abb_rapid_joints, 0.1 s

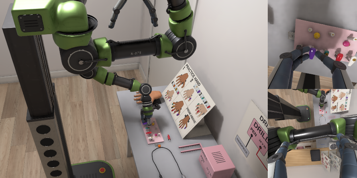R joints -5 81 125 -4 115 2, 277 -198 1628, 0 0 -100, 100 0 0, 126, tips 0 -75 146, 12 74 147, -12 74 147. L joints -17 1 73 38 -64 99, 439 56 819, -1 5 -100, 11 -99 -5, 14, tips 0 16 146, 12 -15 147, -12 -15 147. Torso joints 808. Base. Camera 88 -982 2021, 19 74 -65, 98 -22 3
T_ROB_R: MoveAbsJ [-5.0,80.6,124.7,-3.5,114.8,2.4], vmax, fine, tool0;
T_ROB_R: g_MoveTo 126.1;
T_ROB_R: Set_thumb [0.0,-74.8,145.6];
T_ROB_R: Set_index [11.5,73.6,146.7];
T_ROB_R: Set_middle [-11.5,73.6,146.7];
T_ROB_L: MoveAbsJ [-16.7,1.3,73.0,38.3,-63.7,98.6], vmax, fine, tool0;
T_ROB_L: g_MoveTo 13.5;
T_ROB_L: Set_thumb [0.0,15.8,145.5];
T_ROB_L: Set_index [11.5,-14.9,146.6];
T_ROB_L: Set_middle [-11.5,-14.8,146.6];
Set_torso [807.8];
Set_base [0.0,0.0,0.0];

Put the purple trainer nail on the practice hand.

T_ROB_L: g_MoveTo 0.0;
T_ROB_L: Set_thumb [0.0,13.8,144.5];
T_ROB_L: Set_index [11.5,-13.8,145.6];
T_ROB_L: Set_middle [-11.5,-13.8,145.6];
Set_base [0.0,0.1,0.0];
